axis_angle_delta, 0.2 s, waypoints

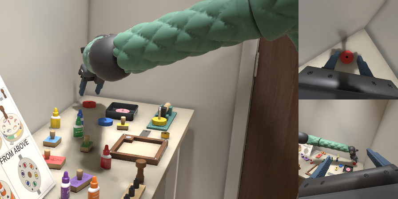R 656 -157 408, 65 76 -7, 72 -59 37, 110. L 1048 81 58, 45 -9 -89, -19 -98 0, 56. Base. Camera -376 1158 580, 69 -67 -29, -68 -73 7

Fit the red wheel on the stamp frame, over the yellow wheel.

right position: 0.0 0.0 0.0; rotation: -0.75 -0.66 0.00 0.1
left position: 0.0 0.0 -1.4; gripper: 6.4
base: 0.0 0.0 0.0
